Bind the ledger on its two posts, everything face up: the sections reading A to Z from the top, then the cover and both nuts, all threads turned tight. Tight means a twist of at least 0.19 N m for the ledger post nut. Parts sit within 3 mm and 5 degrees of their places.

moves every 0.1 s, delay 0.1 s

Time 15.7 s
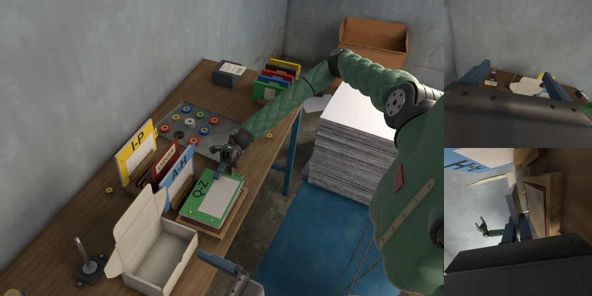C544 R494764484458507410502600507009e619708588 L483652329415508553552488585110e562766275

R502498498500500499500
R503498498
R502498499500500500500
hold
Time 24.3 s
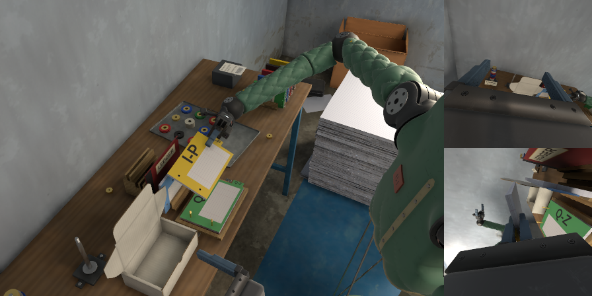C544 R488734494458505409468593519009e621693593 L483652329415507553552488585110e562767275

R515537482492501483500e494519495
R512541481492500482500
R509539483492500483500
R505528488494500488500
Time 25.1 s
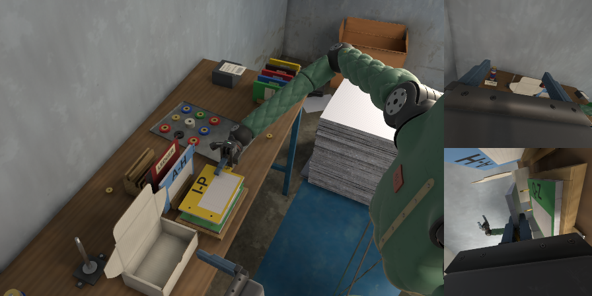C544 R495758484458506409502600505009e619703590 L483652329415508553552488585110e562766275

hold
R500498499499500500500
hold
hold
hold
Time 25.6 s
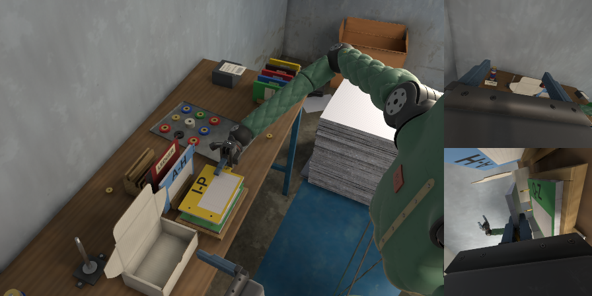C544 R494758484458505409502600505009e619703590 L483653329415508553552488585110e562766275

R502500500499500501500
R502503501
R501506501
R501506500
R501507499
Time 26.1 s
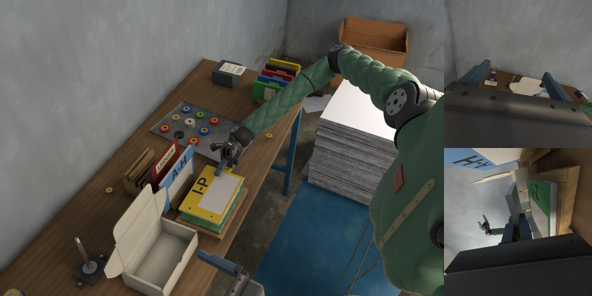C544 R495760485458505409502600504009e619704590 L483652329415507553552488585110e562766275

R501507498
R501504499501500499500
R501500500501500499500
R500498500501500500500
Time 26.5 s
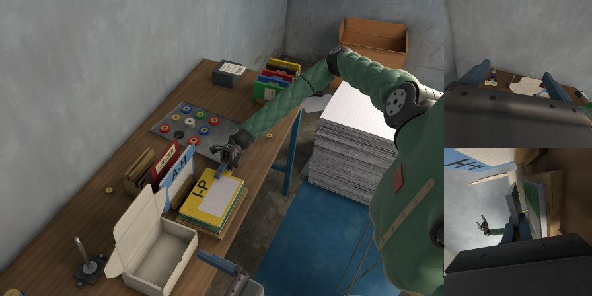C544 R495764485458505409502600505009e619706589 L483653329415508553552488585110e562766275

R500498499
R500499498501500500500
R501499497
R502499498501500499500
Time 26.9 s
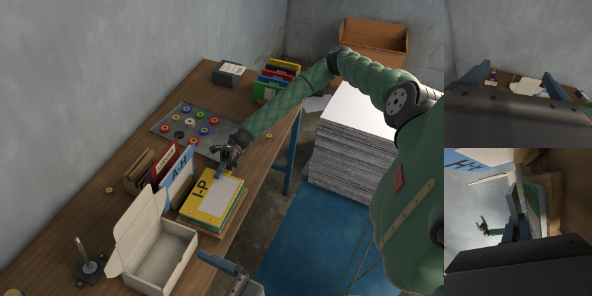C544 R494763485459506409502600506009e618706589 L483652329415507553552488585110e562766275

R503499499
hold
R501497499501500500500
hold
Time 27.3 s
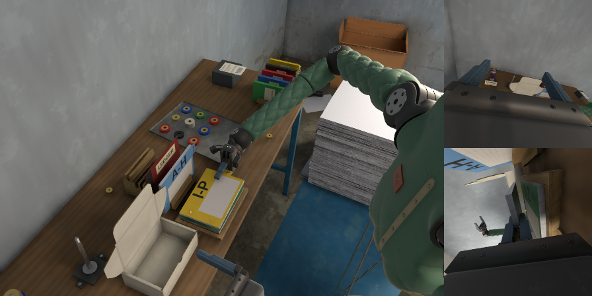C544 R495764484459508409504600507009e618705589 L483653329415508553552488585110e562766275

hold
hold
R500498499500500500500
R500499499501500500500
R501499499502500499500
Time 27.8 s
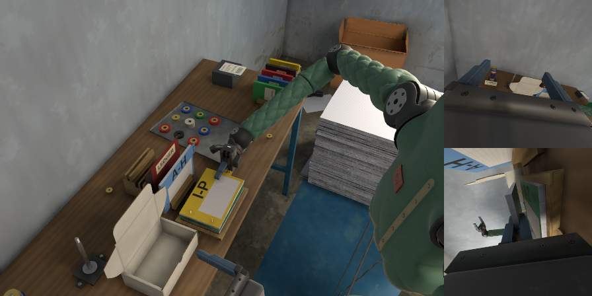C544 R495764484459509409504600508009e618705589 L483652329415508553552488585110e562766275

R501498499502500499531
hold
hold
R501499499500500500500
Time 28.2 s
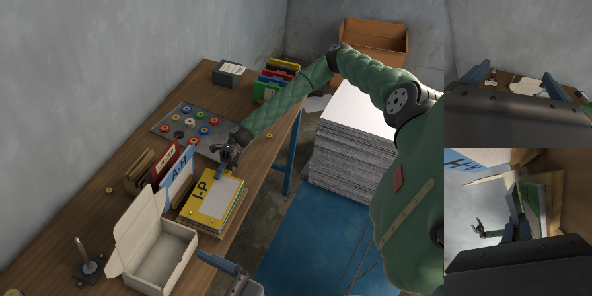C544 R494764484459512410505599511017e618703590 L483652329415507553552488585110e562766275

hold
hold
R502498501
R507498512
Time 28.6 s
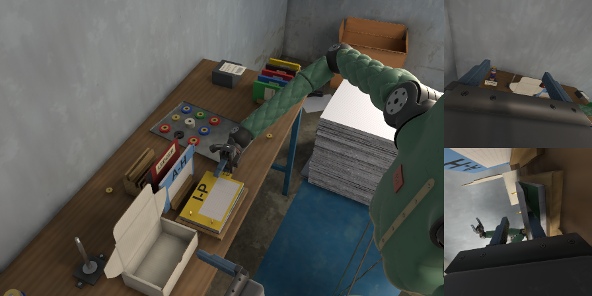C544 R495764484459512410505599511040e618703590 L483652329415508553552488585110e562766275

R513498525
R518496537
R520493540501500502500
R513487535502499508500
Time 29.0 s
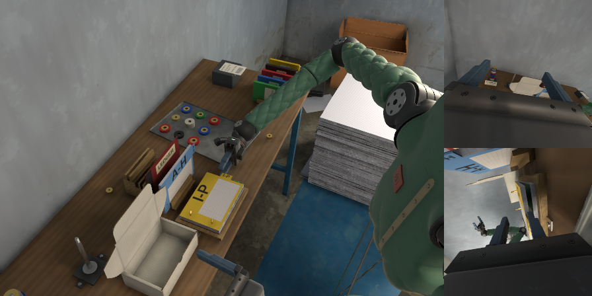C544 R500763496459512410505599511040e623697592 L483652329415507553552488585110e562766275

R503483526504498514500
R495482517505498517500
R491482511506498518500
R491484507506498518500
